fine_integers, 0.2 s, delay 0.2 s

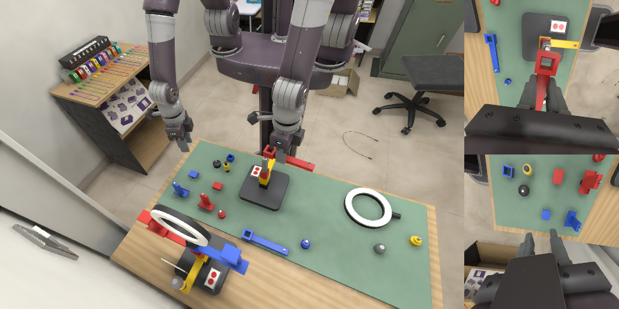R 437 -190 196, -1 0 -100, 94 34 -1, 32. L 404 147 239, 1 1 -100, -100 10 0, 21. Base. Camera 809 227 765, -53 -33 -78, -41 90 -11
43725,-19014,19629,-18006,-25685,102,3185,40431,14722,23921,-21028,23198,51,2085,0,0,0

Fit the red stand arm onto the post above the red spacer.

43759,-18969,19622,-18006,-25685,99,3185,39856,13247,23043,-22080,22319,15,2,-8,12,1
